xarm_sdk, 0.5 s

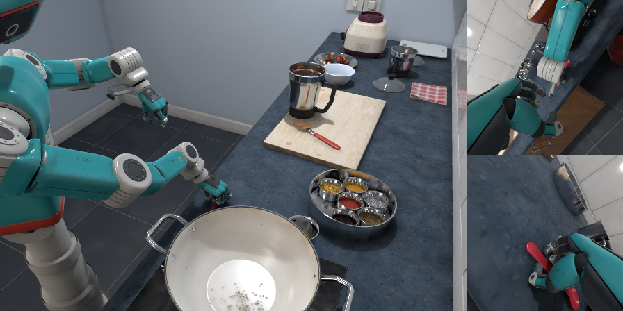R 416 -4 -1, 2 -1 -100, 86 -51 2, 9, tips 11 17 72, 11 44 73, 4 29 48, -6 27 43, -14 26 39. L 298 120 185, 0 -1 -100, -64 77 0, 16, tips 10 -13 72, 11 -48 73, 4 -29 49, -6 -27 43, -14 -26 39. Camera 237 -654 655, 26 76 -60, 95 -32 0
right.set_servo_cartesian([416.4, -4.3, -0.6, 178.7, 0.1, 59.3])
right.set_gripper_position(126)
right.move_thumb(11.0, 17.5, 72.1)
right.move_index(11.1, 44.4, 73.0)
right.move_middle(3.7, 29.1, 48.5)
right.move_ring(-6.4, 27.0, 42.9)
right.move_little(-14.3, 26.1, 39.0)
left.set_servo_cartesian([297.9, 120.1, 184.9, -179.9, -0.4, -140.3])
left.set_gripper_position(214)
left.move_thumb(10.2, -12.8, 71.8)
left.move_index(10.6, -48.3, 72.8)
left.move_middle(3.8, -29.0, 48.9)
left.move_ring(-6.5, -26.9, 43.1)
left.move_little(-14.0, -25.7, 39.3)

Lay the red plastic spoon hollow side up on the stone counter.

right.set_servo_cartesian([416.4, -4.4, -0.8, 178.7, 0.1, 59.3])
right.set_gripper_position(66)
right.move_thumb(11.0, 18.8, 71.2)
right.move_index(11.4, 40.8, 72.2)
right.move_middle(3.6, 29.2, 48.7)
right.move_ring(-6.4, 27.1, 42.5)
right.move_little(-14.2, 25.8, 39.1)
left.set_servo_cartesian([298.1, 120.1, 184.8, -180.0, -0.3, -140.3])
left.set_gripper_position(211)
left.move_thumb(10.8, -13.2, 71.5)
left.move_middle(3.8, -29.0, 49.0)
left.move_little(-13.9, -25.7, 39.4)
